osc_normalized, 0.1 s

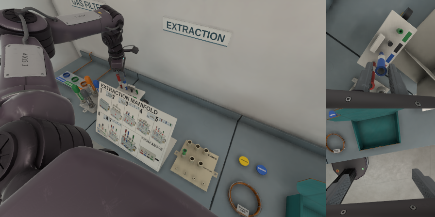R 352 -484 478, 0 0 -100, 0 -100 0, 110. L 478 568 230, 0 0 -100, -77 -64 0, 27. Base. Head 36 52. Camera 116 45 726, 50 36 -79, 59 -81 0

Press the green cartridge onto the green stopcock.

[0.000, 0.000, 0.000, 0.000, 0.000, 0.000, -1.00, 0.001, -0.048, 0.088, -0.002, -0.001, -0.013, 0.42, 0.000, 0.000, 0.000, 0.000, 0.000]
